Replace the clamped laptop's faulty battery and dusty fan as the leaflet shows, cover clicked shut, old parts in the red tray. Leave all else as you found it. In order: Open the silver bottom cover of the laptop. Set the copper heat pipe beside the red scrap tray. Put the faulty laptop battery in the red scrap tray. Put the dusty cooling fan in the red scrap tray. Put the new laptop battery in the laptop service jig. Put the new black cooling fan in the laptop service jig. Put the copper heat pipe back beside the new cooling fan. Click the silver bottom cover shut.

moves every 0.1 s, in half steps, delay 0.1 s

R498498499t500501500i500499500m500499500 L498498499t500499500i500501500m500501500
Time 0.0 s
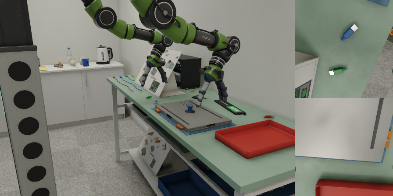C518 R568579489500600500584500554126t500425646i512574647m488574647e509492465 L510579575500600500416500445126t500575645i512426647m488426647e449493554

R503498499502500497500t500509500i500491500m500491500 L503498499502502497500t500491500i500509500m500509500
R512500500504498493500t500512500i500488500m500488500 L511500497504506493500t500488500i500512500m500512500
R524498482504492493500t500511500i500489500m500489500 L521502487504520489500t500489500i500511500m500511500
R535494455501486494500t500510499i500490499m500490499 L529500470505536487500t500489500i500511500m500511500
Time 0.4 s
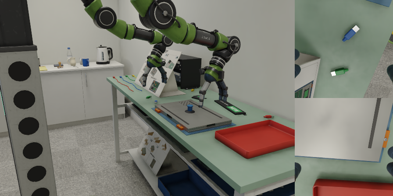C518 R570579489502600501584498555112t500435646i512564647m488564647e509493464 L512579575502600501415502447113t500566646i512436647m488436647e449493554

R543486421498478499500t500511500i500489500m500489500 L534496446507558488500t500489500i500511500m500511500
R548480396498474503500t500511500i500489500m500489500 L535492419508582491500t500489500i500511500m500511500
R548476385497472505500t500512500i500488500m500488500 L533486399507598492500t500489500i500511500m500511500
R547476386497472505500t500511500i500489500m500489500 L525482388506608497500t500489500i500511500m500511500
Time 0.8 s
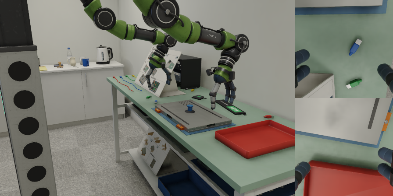C518 R576577479503600501578497563090t500446646i512553647m488553647e512492461 L517579568509600502405509471091t500554646i512447647m488447647e449494548

R539478407498476503500t500511500i500489500m500489500 L516478384506612501500t500489500i500511500m500511500
R530482432497482501500t500511500i500488500m500488500 L505478383505612507500t500489500i500511500m500511500
R518488460t500512500i500488500m500488500 L497476385505608512500t500489500i500512500m500512500
Rt500512500i500488500m500488500 L487474386504604516500t500488500i500512500m500512500
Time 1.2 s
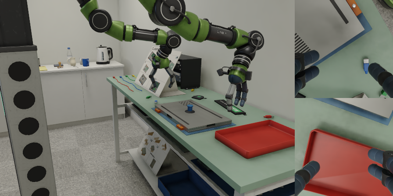C518 R584574462500600501568500574060t500461646i512538647m488538647e516490455 L521575547509600500408508539062t500540646i512461647m488461647e448497537

R501496494t500502500i500499500m500499500 L486476393505600515500t500495499i500504499m500504499
Rt500511497i500491498m500491498 L491478400505594512500t500483495i500513497m500513497
Rt500505500i500495500m500495500 L498482418503578506500t500495499i500504499m500504499
Rt500511497i500491498m500491498 L502488441501558503500t500485496i500512498m500512498
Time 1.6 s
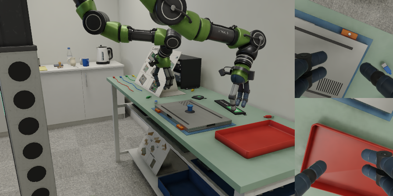C518 R585574461500600500567500574041t500471645i512529646m488529646e517489455 L519572530501600500443501582037t500526644i512473645m488473645e445499527

Rt500522492i500483495m500482495 L502492464500536500500t500505502i500498501m500498501
Rt500504499i500496499m500496499
Rt500493503i500504502m500504502
hold
